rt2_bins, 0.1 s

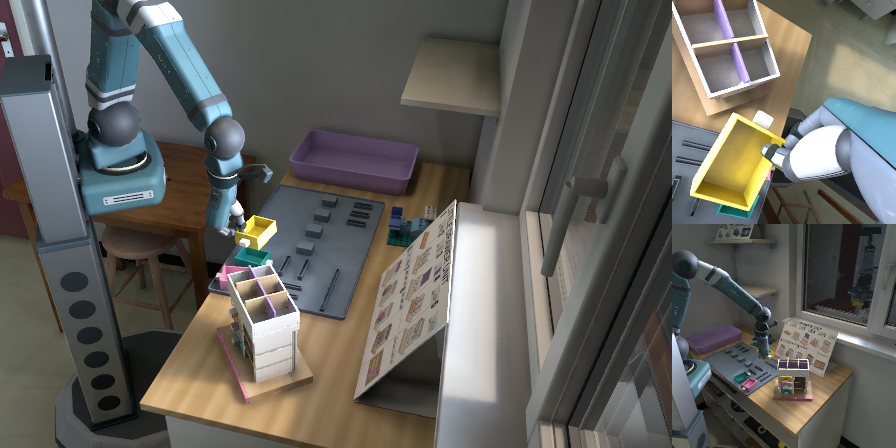R 268 -311 236, 47 39 -79, -73 -32 -60, 0, tips 33 53 119, 20 51 123, 6 41 64. Base. Camera 49 -1319 948, 34 75 -56, 92 -38 5

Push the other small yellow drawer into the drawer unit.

0 114 108 131 129 130 106 255 128 128 128 128 128 128 128 128 128 128 128 128
